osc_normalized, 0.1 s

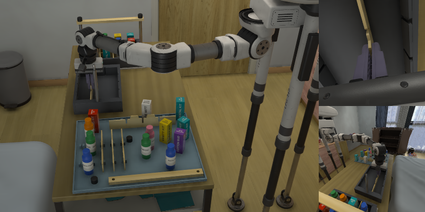R 863 -141 61, 0 0 -100, 100 -1 0, 3. Base. Camera 748 1297 959, -10 -81 -58, -99 12 0

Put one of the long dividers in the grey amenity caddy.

[0.000, 0.000, 0.000, 0.000, 0.000, 0.000, 0.74, 0.000, 0.000, 0.000]
